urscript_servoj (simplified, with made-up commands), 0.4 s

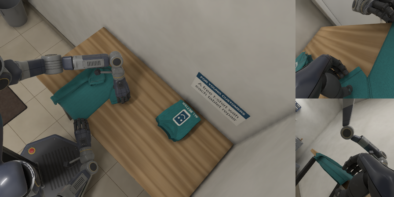R joints 91 23 -134 74 136 -56 -130, 298 51 800, 11 81 -57, 8 57 82, 50, tips 15 14 124, 21 79 125, 4 79 125, -13 80 121, -28 82 109. L joints 21 51 -50 47 73 -84 -87, 550 118 828, 0 0 -100, 12 99 0, 26, tips 15 -26 124, 21 -67 125, 4 -67 125, -13 -68 121, -28 -70 110. Torso joints 613. Base. Camera 352 -409 2163, 24 32 -92, 91 -40 10
right: servoj([1.5934, 0.4044, -2.3318, 1.2987, 2.3774, -0.9725, -2.2646])
right: rq_move(122)
right: set_thumb([0.015, 0.014, 0.124])
right: set_index([0.021, 0.079, 0.125])
right: set_middle([0.004, 0.079, 0.125])
right: set_ring([-0.013, 0.080, 0.121])
right: set_little([-0.028, 0.082, 0.109])
left: servoj([0.3724, 0.8980, -0.8657, 0.8259, 1.2803, -1.4665, -1.5213])
left: rq_move(185)
left: set_thumb([0.015, -0.026, 0.124])
left: set_index([0.021, -0.067, 0.125])
left: set_middle([0.004, -0.067, 0.125])
left: set_ring([-0.013, -0.068, 0.121])
left: set_little([-0.028, -0.070, 0.110])
set_torso([0.613])
set_base([0.000, 0.000, 0.0000])

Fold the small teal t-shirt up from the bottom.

right: servoj([1.5712, 0.3695, -2.3178, 1.2909, 2.3550, -0.9479, -2.2562])
right: rq_move(123)
right: set_thumb([0.015, 0.015, 0.124])
right: set_middle([0.004, 0.080, 0.125])
right: set_ring([-0.013, 0.080, 0.122])
right: set_little([-0.028, 0.082, 0.110])
left: servoj([0.3653, 0.8939, -0.8620, 0.8055, 1.2843, -1.4577, -1.5484])
left: set_little([-0.027, -0.070, 0.110])
set_base([0.000, 0.000, -0.0001])
